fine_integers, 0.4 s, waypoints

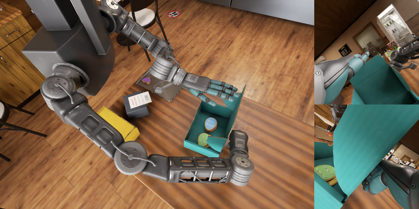R 657 -195 52, 6 35 -93, 14 92 36, 0, tips 14 42 123, 22 51 125, 4 50 125, -12 51 122. L 541 -146 259, 52 -16 -84, -81 23 -55, 31, tips 61 -101 76, 26 -141 99, 4 -151 105, -17 -143 99. Base. Camera 497 -547 839, -22 53 -82, 97 18 -14
65700,-19492,5219,2241,30487,5602,0,1433,4203,12315,2183,5111,12542,443,4968,12476,-1248,5115,12202,54117,-14617,25929,-16396,21771,-6527,3056,6090,-10069,7551,2617,-14126,9879,439,-15124,10463,-1716,-14308,9904,0,0,0

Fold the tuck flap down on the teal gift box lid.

65219,-19342,5216,2241,30487,5603,0,1479,4325,12277,2161,4863,12462,452,4884,12428,-1249,5111,12203,56654,-15208,24726,-16395,21772,-6525,2992,5490,-10369,7551,2653,-14332,9697,435,-15379,10178,-1726,-14447,9749,1,1,1
